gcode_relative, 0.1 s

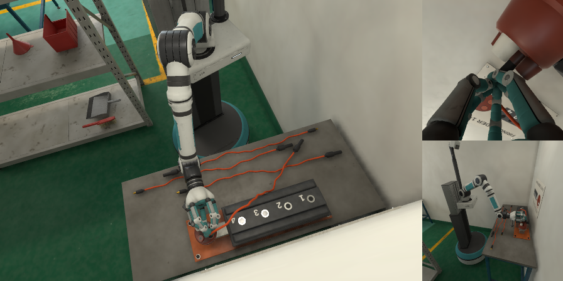R 744 -364 1004, 97 -24 0, 23 94 26, 3, tips 0 -5 142, 8 -12 145, 12 5 145, 4 9 141, -7 2 142. Base. Camera 853 -335 1828, -42 16 -89, 52 85 -9

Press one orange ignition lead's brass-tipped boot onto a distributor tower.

G91 G1 X0.2 Y0.0 Z1.8 A0.0 B0.0 C0.0 S28.7
